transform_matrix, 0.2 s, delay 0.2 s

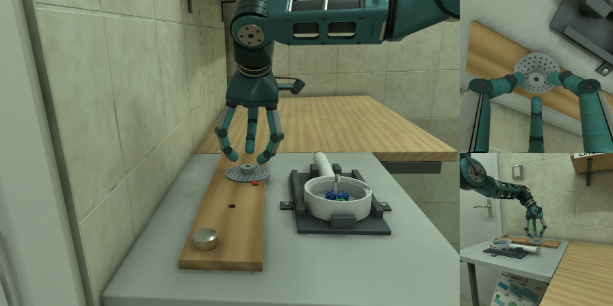R 550 -36 858, 10 -1 -99, -22 98 -3, 40, tips 0 -29 152, 24 14 152, -25 14 152. Base. Camera 358 556 1064, 34 -89 -31, -94 -35 -4
matrix: -0.971 -0.217 0.101 0.550 -0.219 0.976 -0.009 -0.036 -0.096 -0.030 -0.995 0.858; gripper: 0.040; thumb: 0.000 -0.029 0.152; index: 0.024 0.014 0.152; middle: -0.025 0.014 0.152
base: 0.000 0.000 0.000

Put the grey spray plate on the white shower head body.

matrix: -0.976 -0.219 -0.005 0.553 -0.219 0.976 0.006 -0.036 0.004 0.007 -1.000 0.835; index: 0.025 0.014 0.152
